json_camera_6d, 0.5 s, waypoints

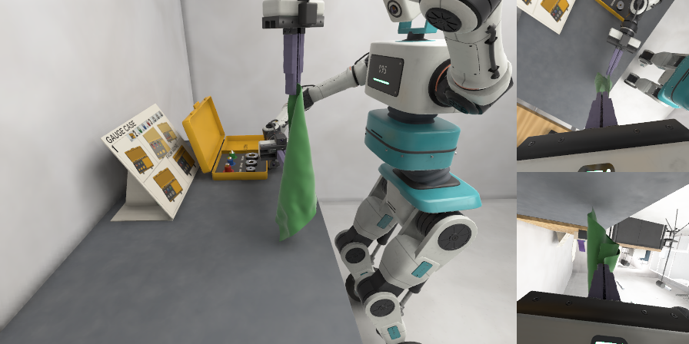R 90 0 760, 16 50 -85, 99 -10 13, 2. L 75 -182 623, 3 90 44, 76 -30 57, 2. Base. Camera 497, -3 -90 -43
{"right": {"position": [0.090, 0.000, 0.760], "rotation": [0.022, 0.861, 0.508, 0.987, -0.101, 0.128], "gripper": 0.002}, "left": {"position": [0.075, -0.182, 0.623], "rotation": [-0.644, -0.315, 0.697, 0.765, -0.303, 0.569], "gripper": 0.002}, "base": [0.000, 0.000, 0.000]}

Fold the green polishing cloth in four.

{"right": {"position": [0.089, -0.016, 0.772], "rotation": [0.017, 0.817, 0.576, 0.988, -0.100, 0.114], "gripper": 0.000}, "left": {"position": [0.075, -0.181, 0.624], "rotation": [-0.740, -0.267, 0.617, 0.671, -0.350, 0.653], "gripper": 0.000}, "base": [0.000, 0.000, 0.000]}
